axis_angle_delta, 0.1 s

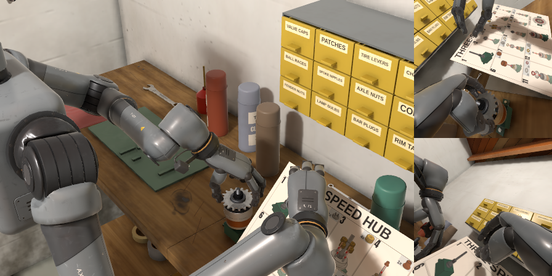R 472 -359 1131, 62 55 -56, 40 39 83, 12, tips 17 32 124, 25 61 124, 6 61 124, -14 61 121. L 442 -196 1016, 6 5 -100, -74 67 -1, 61, tips 17 -12 123, 27 -88 125, 6 -90 125, -14 -43 56. Base. Camera -139 -918 1780, 48 68 -54, 80 -60 -5

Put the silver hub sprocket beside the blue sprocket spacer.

right position: 0.0 0.0 0.0; thumb: 0.0 0.0 0.0; index: 0.0 0.0 0.0; middle: 0.0 -0.1 0.0; ring: 0.0 0.0 0.0
left position: 0.0 0.0 0.0; rotation: 0.79 0.57 0.21 0.1; gripper: 4.7; thumb: 0.0 0.0 0.0; index: 0.0 0.0 0.0; ring: 0.0 0.0 0.0
base: 0.0 0.0 0.0
